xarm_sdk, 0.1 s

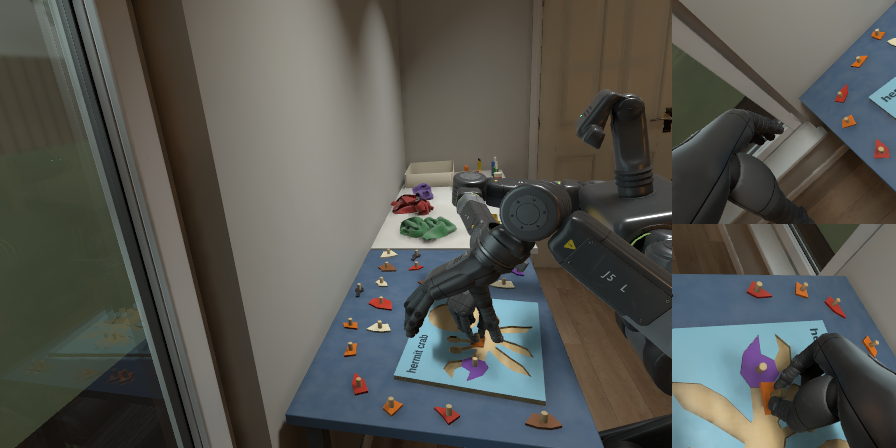R 380 105 65, -17 -1 -98, 74 66 -14, 1, tips 16 35 124, 18 56 125, 7 45 63, -10 42 56, -22 41 51. L 420 420 282, 0 0 -100, -98 19 0, 96, tips 15 12 123, 21 -106 124, 4 -106 125, -13 -107 122, -28 -104 102. Base. Camera 407 981 639, 29 -91 -30, -96 -27 -11
right.set_servo_cartesian([379.6, 105.4, 65.3, -172.1, -6.0, 130.6])
right.set_gripper_position(6)
right.move_thumb(15.9, 34.5, 124.2)
right.move_index(17.7, 55.7, 125.5)
right.move_middle(6.7, 44.8, 63.1)
right.move_ring(-10.4, 42.3, 56.3)
right.move_little(-21.8, 41.4, 51.2)
left.set_servo_cartesian([420.0, 420.1, 281.7, 179.9, 0.0, -101.2])
left.set_gripper_position(850)
left.move_thumb(15.1, 12.0, 123.1)
left.move_index(21.1, -105.7, 124.2)
left.move_middle(4.0, -106.2, 125.3)
left.move_ring(-12.5, -106.9, 121.5)
left.move_little(-28.1, -104.4, 102.2)
base.move(0.0, 0.0, 0.0)

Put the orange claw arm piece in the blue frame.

right.set_servo_cartesian([375.4, 104.9, 43.2, -171.4, -6.4, 130.4])
right.set_gripper_position(3)
right.move_thumb(18.1, 48.6, 119.9)
right.move_index(19.1, 41.6, 119.6)
right.move_middle(6.7, 44.9, 63.1)
right.move_ring(-10.6, 42.6, 55.9)
right.move_little(-21.4, 41.4, 51.2)
left.set_servo_cartesian([420.0, 420.2, 281.9, 180.0, 0.0, -101.2])
base.move(-0.1, -0.2, 0.0)
